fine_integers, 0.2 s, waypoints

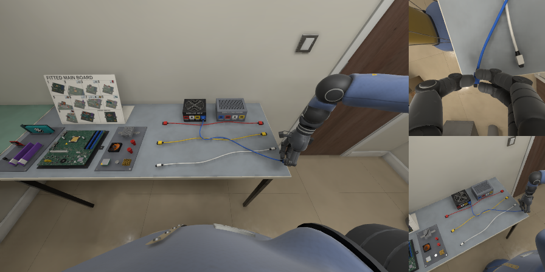R 461 -406 856, -19 7 -98, 93 -31 -20, 2, tips 0 -15 159, 15 6 158, -15 13 161. Base. Camera 128 -10 1450, 64 0 -77, -1 -100 -1
46116,-40625,85584,-24108,-17402,1686,235,0,-1535,15863,1517,565,15779,-1517,1336,16106,0,0,0

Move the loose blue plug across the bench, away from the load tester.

46888,-38381,83667,-22836,-18071,2496,0,0,-1175,15605,1517,540,15761,-1517,543,15704,-6,-4,-8
